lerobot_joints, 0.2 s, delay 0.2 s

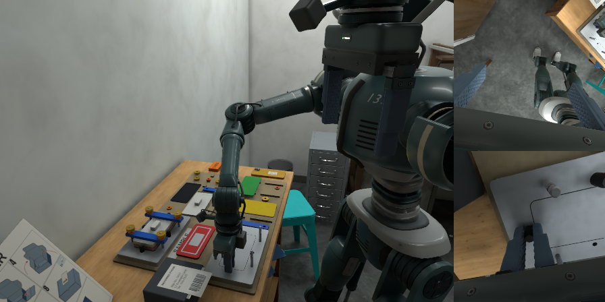R joints 78 9 -111 80 -98 65 -78, 444 -4 42, 0 0 -100, -48 -88 0, 12. L joints 152 60 -111 104 -52 115 -133, 331 301 525, 0 0 -100, 0 -100 0, 110. Torso joints 491. Base. Camera 549 628 649, -16 -91 -39, -98 18 -3
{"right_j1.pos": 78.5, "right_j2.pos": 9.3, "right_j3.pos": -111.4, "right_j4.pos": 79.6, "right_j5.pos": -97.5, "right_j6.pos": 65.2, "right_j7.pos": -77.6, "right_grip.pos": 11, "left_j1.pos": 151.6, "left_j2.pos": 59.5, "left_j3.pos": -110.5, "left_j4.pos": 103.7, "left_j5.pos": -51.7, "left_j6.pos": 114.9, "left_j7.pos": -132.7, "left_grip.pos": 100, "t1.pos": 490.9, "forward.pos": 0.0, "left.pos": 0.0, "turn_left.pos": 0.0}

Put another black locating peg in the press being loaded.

{"right_j1.pos": 77.3, "right_j2.pos": 8.7, "right_j3.pos": -111.8, "right_j4.pos": 77.9, "right_j5.pos": -97.9, "right_j6.pos": 64.5, "right_j7.pos": -78.2, "right_grip.pos": 0, "left_j1.pos": 151.4, "left_j2.pos": 59.3, "left_j3.pos": -110.6, "left_j4.pos": 103.3, "left_j5.pos": -51.8, "left_j6.pos": 114.9, "left_j7.pos": -133.0, "left_grip.pos": 100, "t1.pos": 490.4, "forward.pos": -0.1, "left.pos": 0.0, "turn_left.pos": 0.0}
